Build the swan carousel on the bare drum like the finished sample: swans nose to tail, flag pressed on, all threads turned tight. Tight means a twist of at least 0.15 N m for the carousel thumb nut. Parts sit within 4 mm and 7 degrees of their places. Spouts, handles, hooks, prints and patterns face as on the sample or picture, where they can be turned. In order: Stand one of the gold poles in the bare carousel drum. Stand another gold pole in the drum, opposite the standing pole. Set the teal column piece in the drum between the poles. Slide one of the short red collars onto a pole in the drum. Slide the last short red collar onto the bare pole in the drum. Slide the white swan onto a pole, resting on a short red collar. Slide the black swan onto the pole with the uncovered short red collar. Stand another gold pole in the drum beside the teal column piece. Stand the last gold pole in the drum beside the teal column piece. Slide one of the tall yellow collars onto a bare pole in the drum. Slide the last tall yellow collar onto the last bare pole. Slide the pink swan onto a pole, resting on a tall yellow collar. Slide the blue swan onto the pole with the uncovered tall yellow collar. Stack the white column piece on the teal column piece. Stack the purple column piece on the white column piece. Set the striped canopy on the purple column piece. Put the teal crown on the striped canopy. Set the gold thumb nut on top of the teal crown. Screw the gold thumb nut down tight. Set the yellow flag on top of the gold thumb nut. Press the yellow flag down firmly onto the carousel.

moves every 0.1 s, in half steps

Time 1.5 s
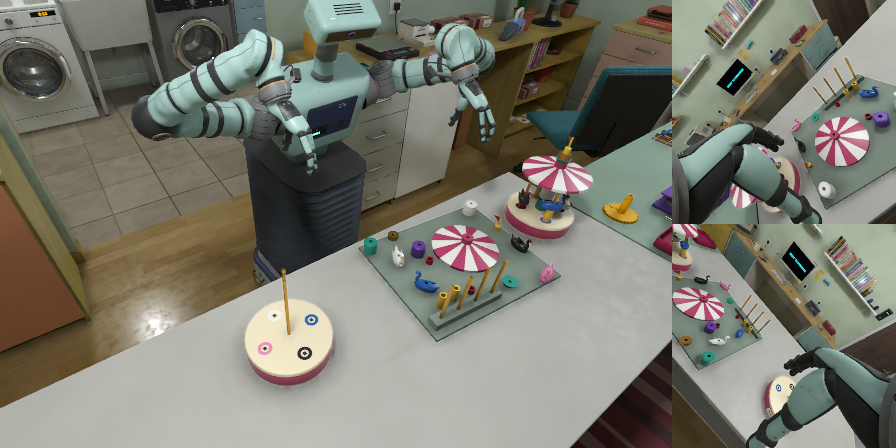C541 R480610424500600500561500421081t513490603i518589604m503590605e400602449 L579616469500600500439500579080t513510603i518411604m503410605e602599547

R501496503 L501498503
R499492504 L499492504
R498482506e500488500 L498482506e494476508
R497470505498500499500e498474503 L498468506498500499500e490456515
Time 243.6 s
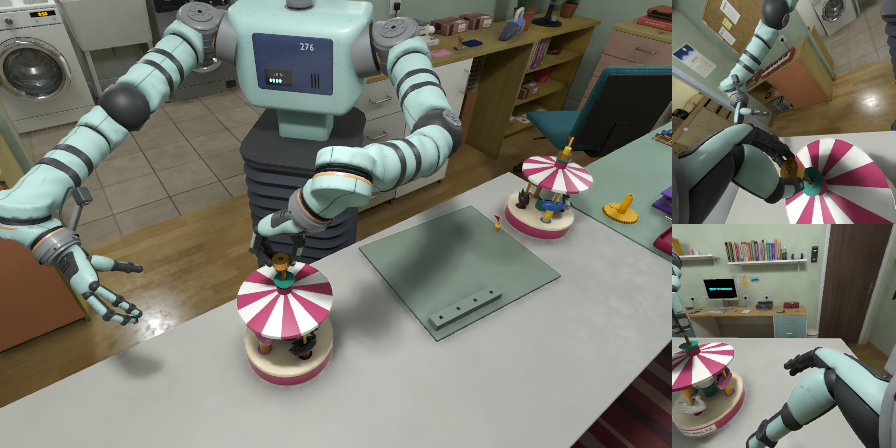C541 R418631353568570523530502405081t513490603i518589604m503590605e394590436 L477619361500600500599500487020t513478604i520445606m505444605e544589411

Lt500494499i499506498
hold
Li499505499m500502499
L502498501501500498500t501492498
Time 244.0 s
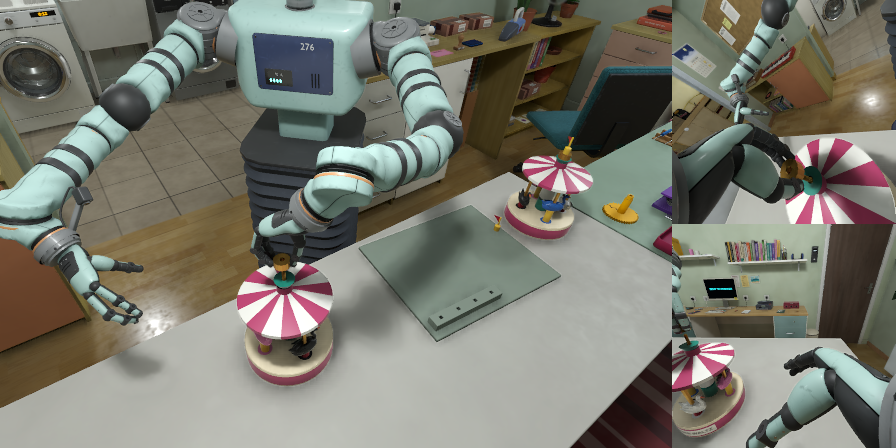C541 R418631353568570523530502405081t513490603i518589604m503590605e394590436 L477619360500600500599500487021t512479605i520445606m505445605e544589411

L504502501502500497500
L504506501502500497500
L502506501
L501506503501500498500
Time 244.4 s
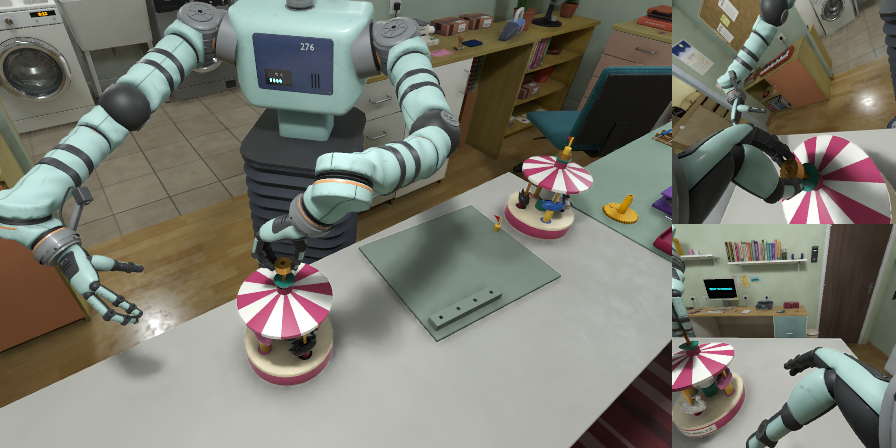C541 R418631353568570523530502405081t513490603i518589604m503590605e394590436 L478621360502600501599498487021t512478604i520445606m505444605e543589411

L501508503
L501504503
L501502503
Li500506498m500503499
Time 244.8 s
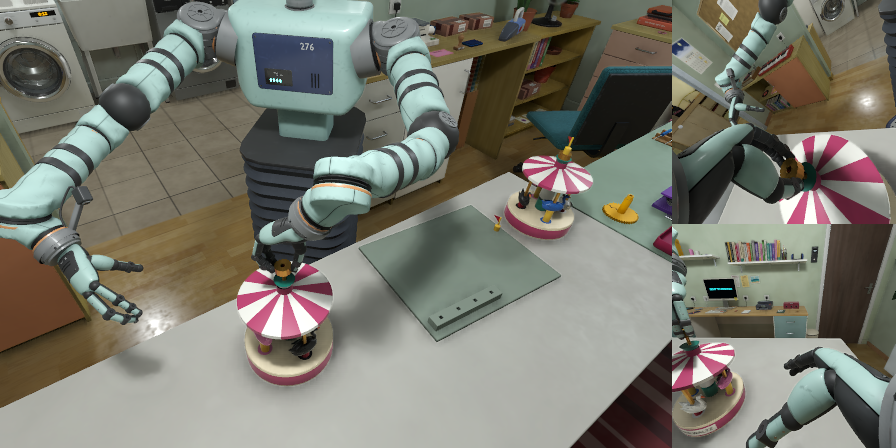C541 R418631353568570522530502405081t513490603i518589604m503590605e394590436 L477623360502600502599498487021t512478604i520445606m505444605e542590411

Lt501494499
hold
hold
L502504504i499505499
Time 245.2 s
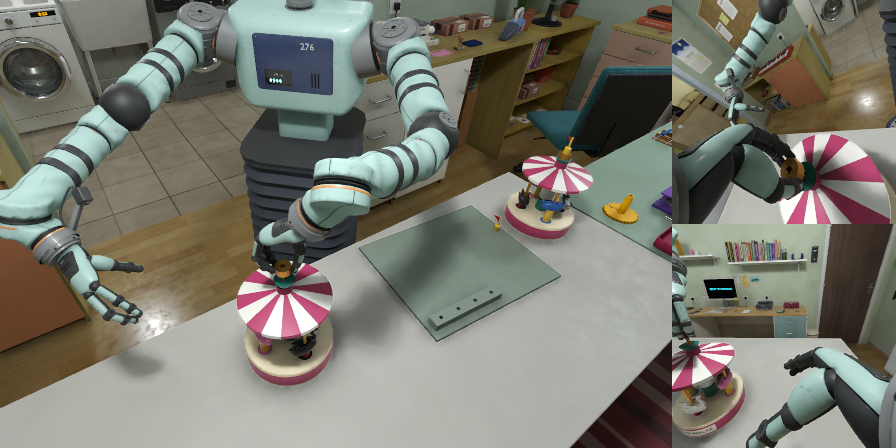C541 R418631353568570523530502405081t513490603i518589604m503590605e395590436 L477623360502600502599498487021t512478604i521445606m506444605e542590411

L502510504
L502514504
L502514504
L503510502
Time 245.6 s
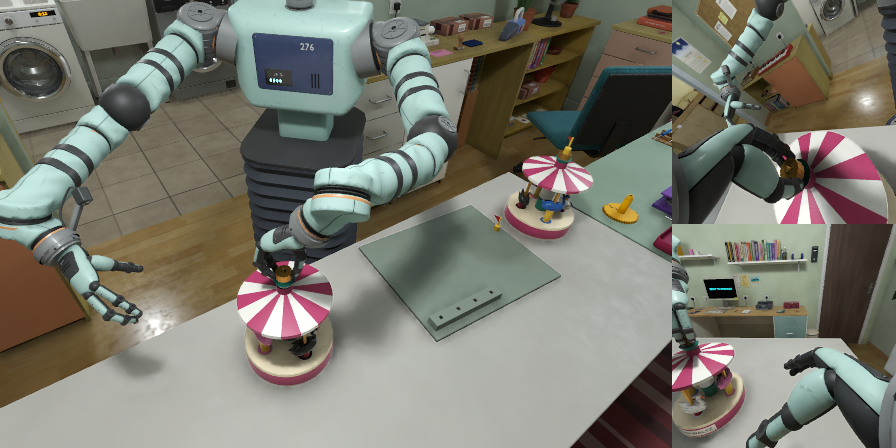C541 R418631353568570523530502405081t513490603i518589604m503590605e395590436 L477627360502600502599498486021t512478604i521445606m506444605e542592411

hold
Lt502492498i498506498
Lt502491498i498507498m499504499
L503498502
hold
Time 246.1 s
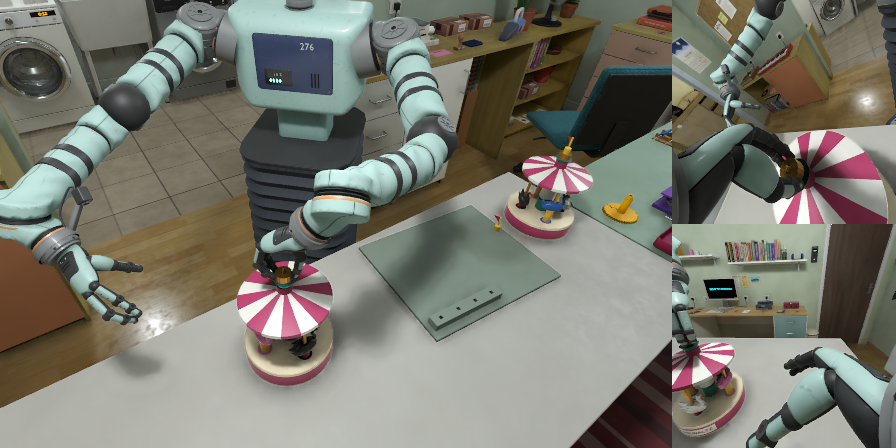C541 R418631353568570523530502405081t513490603i518589604m503590605e394590436 L477627360502600502599498486020t513478604i520445606m505444605e542592411

Lt502490498i499508498
R506494506499504502500 L503498502498502503500t502488497m500505498
R515494513499510502500 L503498502497504505500
R531496526497520501500 L502498504496506502500i499509497
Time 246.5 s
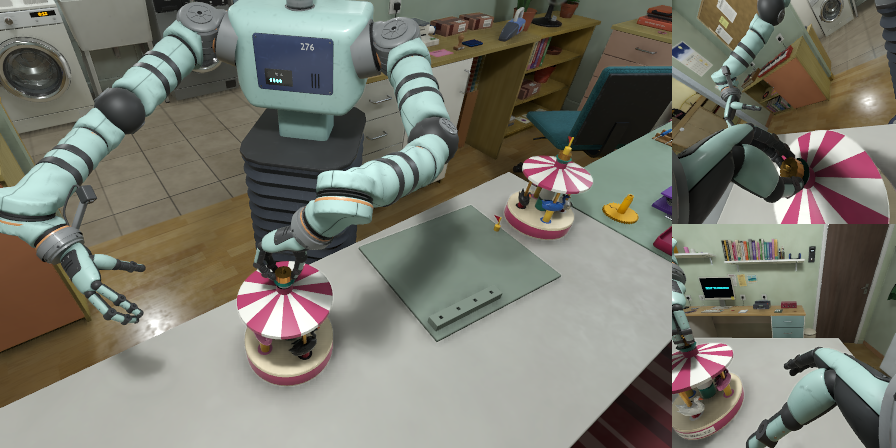C541 R419631354568571520527502404081t513490603i518589604m503590605e388595440 L478627360500600501599500485020t513477604i521444606m505445605e543593412

R544496535497528501500e421538560 L502498504497508501500
R553496536497532501500e435514550 L502498504500510500500
R558496536496534499500e451498537 L503498502500512500500
R559498537494534501500e463488526 L503496502500516500500
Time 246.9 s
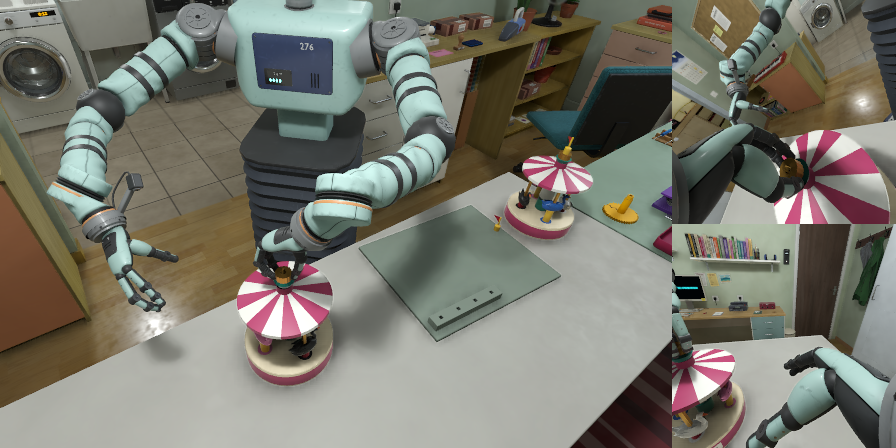C541 R429632360569572502503500400081t513490603i518589604m503590605e372600452 L478627360500600500597500478020t513477604i521445605m505445605e541592411

R559496537496534502500e479490513 L503496502500518500500
R560496536497532501500e498514506 L503498502500518500500
R561496534497534501500 L503498502500518500500
R558500532496536502500 L502496504500520500500
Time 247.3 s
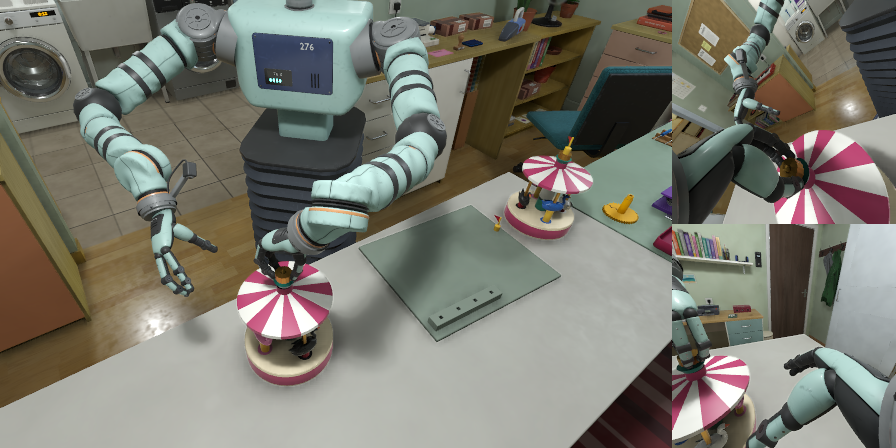C541 R442632368566573482478497403081t513490603i518589604m503590605e370602455 L478627360500600500593500464020t513477604i521445605m505445605e536590411

R555510532496536502500 L502496504500520500500
R555534532498536503500 L502498504498518499500
R554560531498534503500 L502496504498518499500
R547576527498528503500 L502496504500516500500
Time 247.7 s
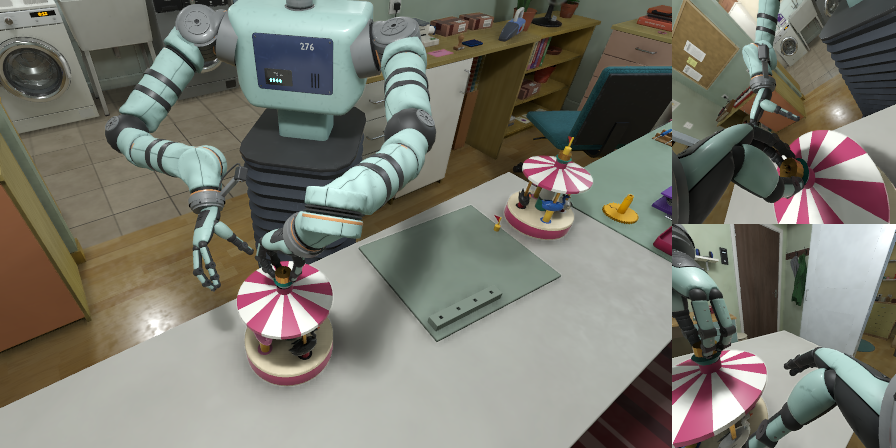C541 R453640374557574464453494412081t513490603i518589604m503590605e382619457 L478627360500600500587500451020t513477604i521445605m505445605e531588410

R538582518499522502500e560560519 L502498504500514500500
R529576507499514502500e547536510 L502498504500512500500
R524564497499506502500e537520503 L502496504500510500500
R525550488e535510495 L502496504498506499500
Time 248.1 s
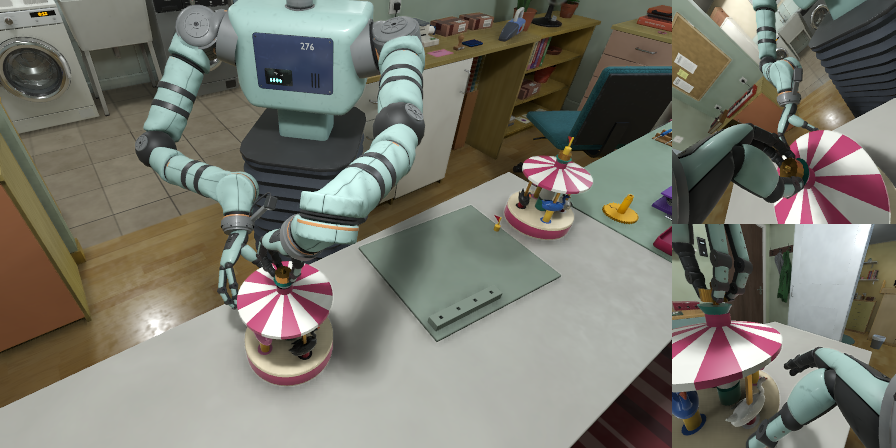C541 R460656375552574457443492418081t513490603i518589604m503590605e393628460 L478627360500600500582501443020t513477604i521445605m505445605e526585410

R527540482e535504487 L502498504498504499500
R525532481e534500485
R521528483e532498485
R518522488
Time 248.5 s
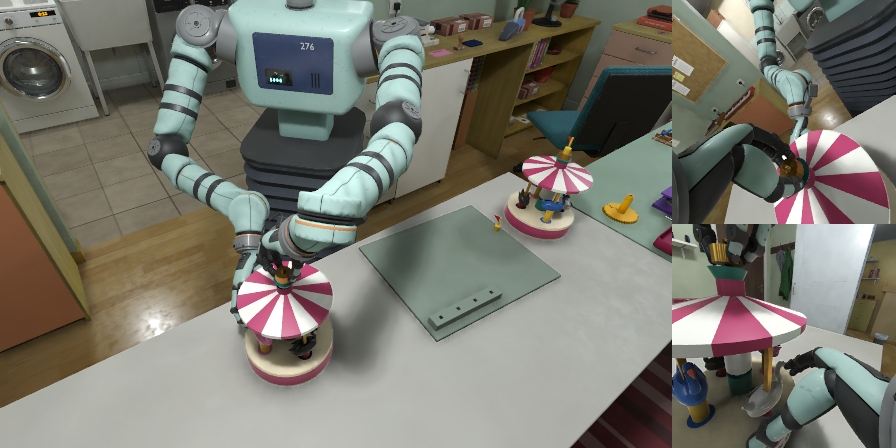C541 R466665371552574457443492418081t513490603i518589604m503590605e400629457 L478627360500600500581500441020t513477604i521445605m505445605e525585410

R513514492
R508510496
R506508499
R502510501
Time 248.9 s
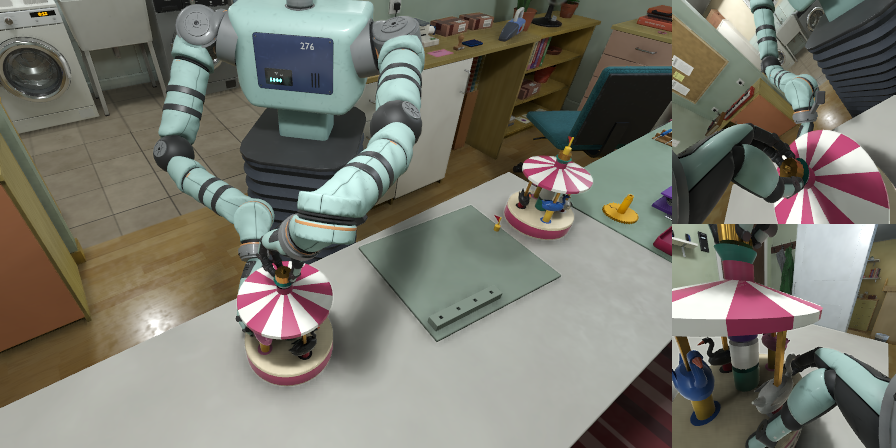C541 R468668369552574457443492418081t513489603i518589604m504590605e403629456 L478627360500600500581500441020t513477604i521445605m505445605e525585410

R501512503
hold
Rt496501500
Rt495501500m497498501
Rm496498501
Rt494501500
Rt493502500
Rm495497501
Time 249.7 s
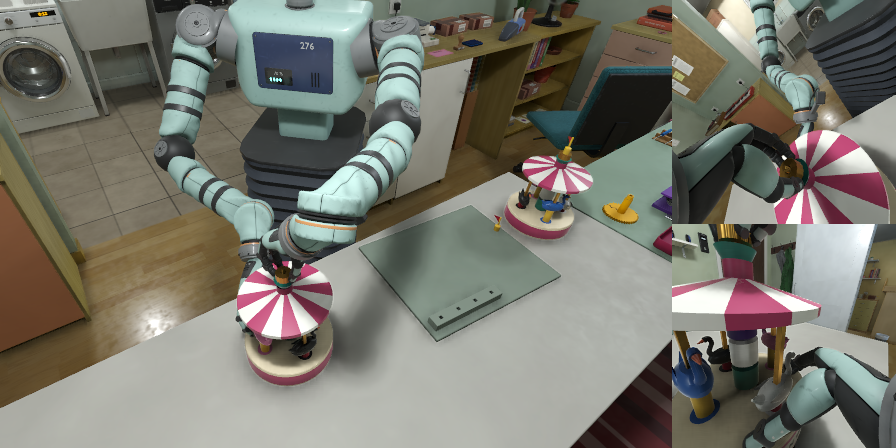C541 R467668369552574457443492418081t516489603i518589604m505591605e403629457 L478627360500600500581500441020t512477604i521445605m505445605e524585410

Rt492502500m495497502
Rm494497502
Rt492503500
Rt491502500m494496501
R500512500 Lt502491498i498507498m501503499
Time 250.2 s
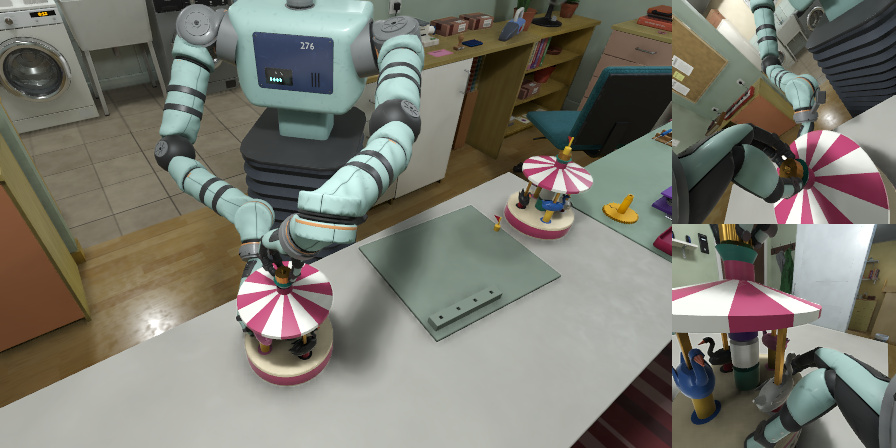C541 R468668369552574456443491418081t514489603i518589604m504591605e403629457 L478627360500600500581500441020t512477604i521445605m504445605e524585410

Rt491503500 L502498501500498500500t501497500i499502500m500501500
R500510500m495496501 L499498502500494500500t500501500i500499500m500499500
Rt491503500m495495501 L499498502500484500500t500501500
R499510502t491503500 L502498501502474501500t500501500i501498500m500498500
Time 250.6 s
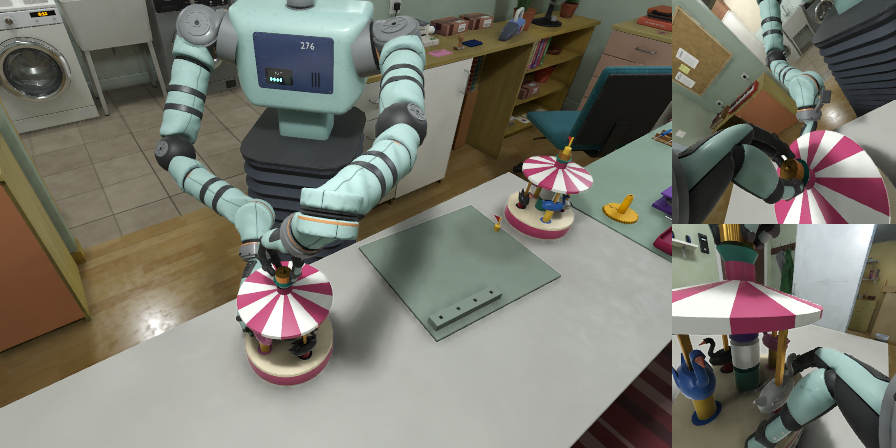C541 R468668369552574456443492418081t513489603i518589604m503591605e404629456 L477627360500600500586499449023t511480605i521444605m505444605e527586410

L502500501502452501500t501502500i500497500m500497500
L499498502500428500500t501505500i500493500m500494500
Rt491504500m496494502 L501498503499412502500i499494500m500495500
L501498503499404502500
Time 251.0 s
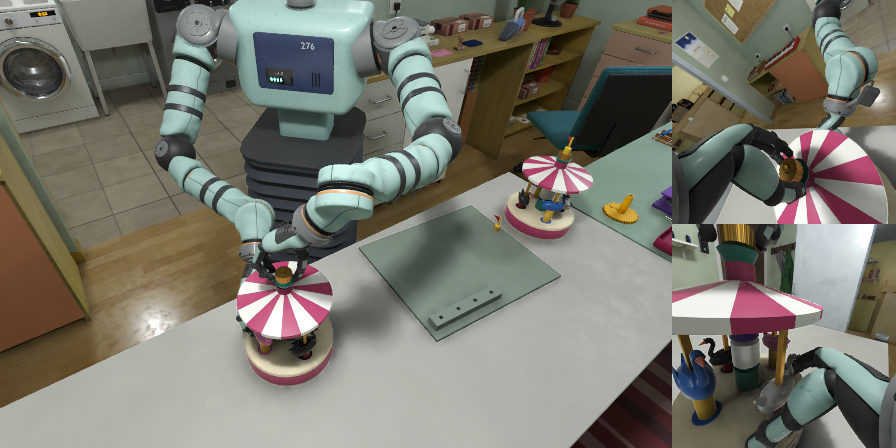C541 R468668369552574456443492418081t513489603i518589604m503591605e403629456 L478627360501600500600499503033t512484605i521438605m505438605e545594412

L499498502501402503500t500501500m501499500
R497510501 L497498501501404503500e545502511
Rm496493501 L497498501502404501500
Rm496492501 L497498501500402500500
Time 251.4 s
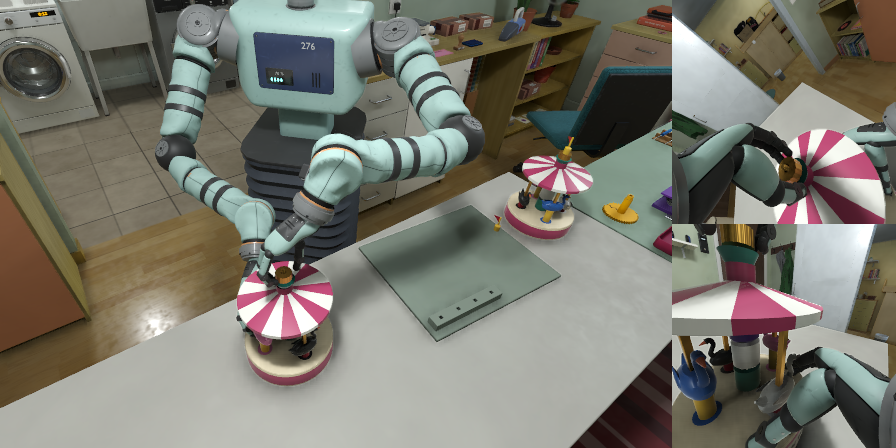C541 R468668369552574456443492418081t513489603i518589604m503591605e403629456 L478627361501600500572499570034t512484605i520437605m506438605e556594415

L498498499500402500500
Rm497492501 L498498499499402502500e466496489
L498498499500402500500
Rt491505500 L497498501500402500500
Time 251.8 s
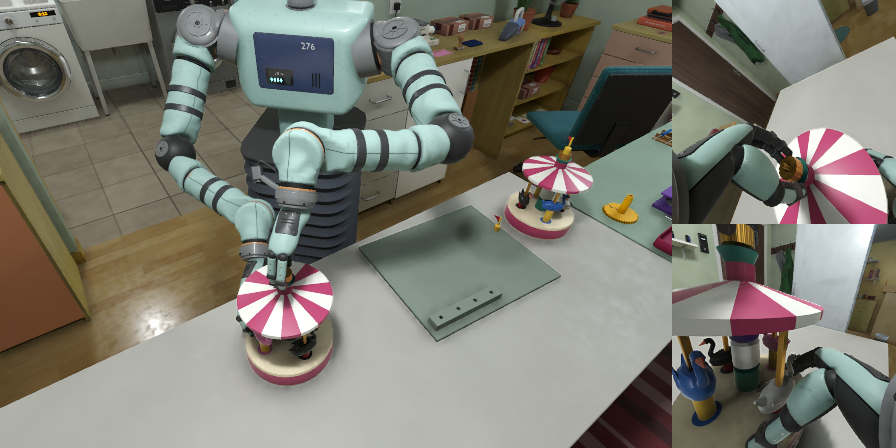C541 R468668369552574457443492418081t513488603i518589604m503591605e403629456 L478627361499600500506500600034t512484605i520437605m506438605e550592413

L497496501500414500500
Rm497492502 L500496500499430497500t500496500i500503500m500502500
L500498500499454497500t500494500i500506500m500504500
Rt492506500 L500498500500476500500m500504500
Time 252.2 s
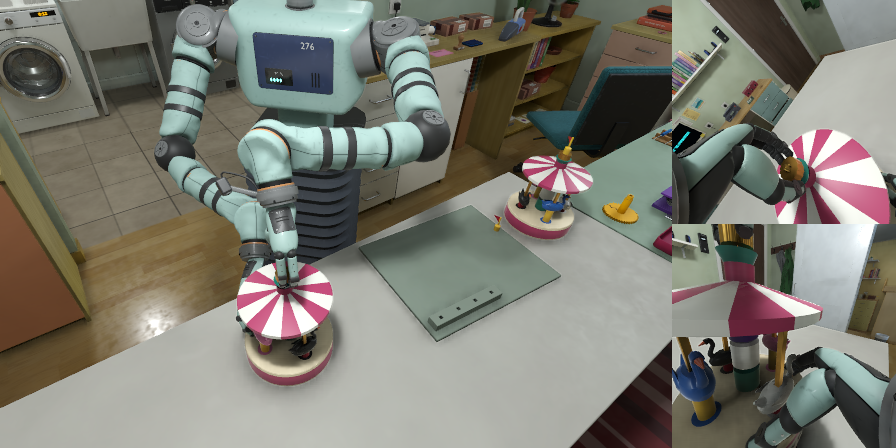C541 R468668369552574457443492418081t512489603i518589604m503590605e403629456 L477627360500600499462501592027t512480605i520441606m506440605e538590411

Rm497491502 Lt500495500i500506500m500504501
Rt492507500 Lt500495500i500506500m500504500
L500500500500504500500t501500500i500502500m500505500
Rt491507500 L499500502500512500500t500501500i499500500m500506500
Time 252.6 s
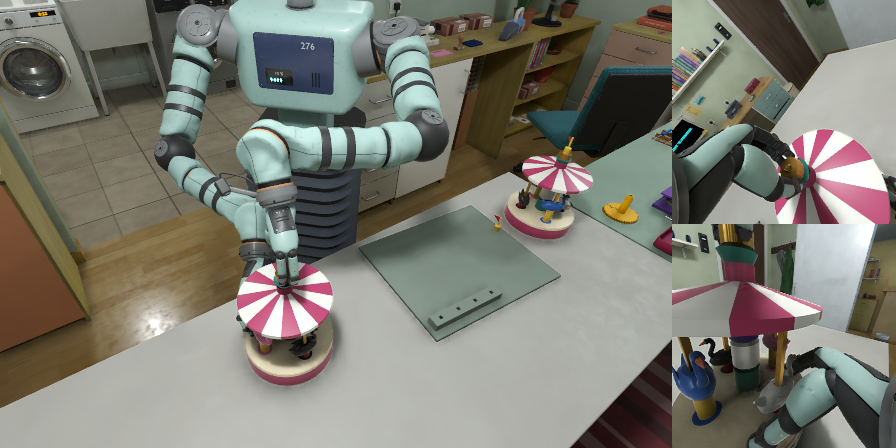C541 R468667369552574457443492418081t513491603i518589604m503591605e403629456 L478627360500600499462501593022t513479605i521444606m506444606e538590410

Rt492507500m498490501 L499498502501528498500t501495499i499504499m500501500
R499510502t492506500 L499498502501548498500t501490497i499507498m500503498
Rt493505499 L499500502502572501500t501486496i499509498m499505497
Rt493504499 L499500502502588501500t501489497i499508498
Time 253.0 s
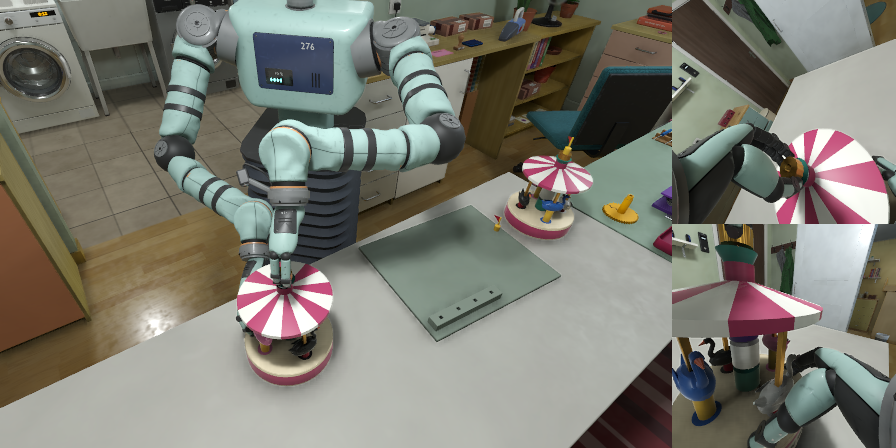C541 R468668369552574457443492418081t513492603i518589604m503591605e403629456 L478627360500600500504500600020t512477604i520444606m505444605e546592412

R499508502t495503499m498490501 L499498502500596500500t501492498i499507498
Rt499502500m498489501 L499498502500598500500t502490498
Rt498503500 L499498502499598502500t502489497i499508498
R499510502 L499498502499598502500t502488497
